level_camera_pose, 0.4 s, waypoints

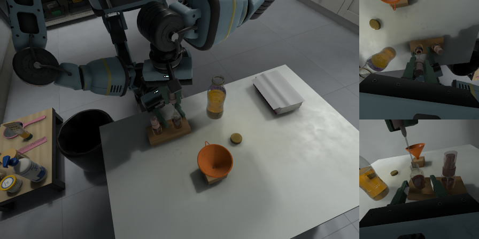R -60 514 360, 55 21 -81, -82 -1 -57, 56. L -51 400 348, 0 100 1, -100 0 1, 23. Base. Camera 565, -6 82 57, 100 8 0
R485628340555521419418499443056 L487600337500600501400500501023 B500500500

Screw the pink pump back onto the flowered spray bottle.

R488630336555522420418499443056 L487600337500600501400500501013
